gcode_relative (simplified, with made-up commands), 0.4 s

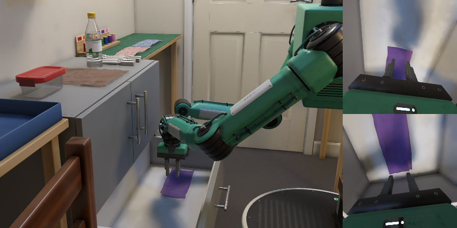R 571 -227 410, 0 -1 -100, 100 0 0, 37. L 570 -30 409, -1 0 -100, 100 0 -1, 29. Base. Camera 258 1330 1127, 21 -92 -32, -97 -23 0

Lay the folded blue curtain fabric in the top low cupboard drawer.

T1 G91 G1 X2.2 Y-2.4 Z34.6 A0.0 B0.3 C0.0 S46.8
T2 G91 G1 X1.3 Y0.4 Z35.1 A0.1 B0.1 C-0.1 S43.4
